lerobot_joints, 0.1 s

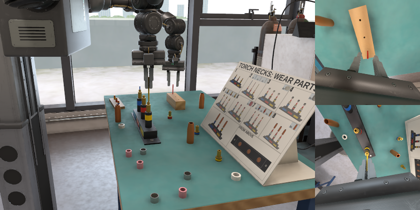R joints 104 -1 -110 123 -66 1 -59, 362 -27 197, 1 0 -100, 100 0 1, 4. L joints 93 48 -121 97 -61 -1 33, 500 389 101, 0 0 -100, -96 26 0, 34. Torso joints 832. Base. Camera 340 -920 414, 6 95 -31, 100 -6 1
{"right_j1.pos": 103.6, "right_j2.pos": -0.5, "right_j3.pos": -109.6, "right_j4.pos": 122.6, "right_j5.pos": -66.5, "right_j6.pos": 0.6, "right_j7.pos": -59.1, "right_grip.pos": 3, "left_j1.pos": 93.5, "left_j2.pos": 48.0, "left_j3.pos": -121.0, "left_j4.pos": 97.2, "left_j5.pos": -61.5, "left_j6.pos": -1.1, "left_j7.pos": 32.9, "left_grip.pos": 31, "t1.pos": 832.1, "forward.pos": 0.0, "left.pos": 0.0, "turn_left.pos": 0.0}

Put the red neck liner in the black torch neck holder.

{"right_j1.pos": 103.4, "right_j2.pos": -0.6, "right_j3.pos": -109.8, "right_j4.pos": 122.5, "right_j5.pos": -66.5, "right_j6.pos": 0.2, "right_j7.pos": -59.3, "right_grip.pos": 0, "left_j1.pos": 93.4, "left_j2.pos": 47.9, "left_j3.pos": -121.0, "left_j4.pos": 96.9, "left_j5.pos": -61.4, "left_j6.pos": -0.9, "left_j7.pos": 32.8, "left_grip.pos": 0, "t1.pos": 832.1, "forward.pos": 0.0, "left.pos": 0.0, "turn_left.pos": 0.0}
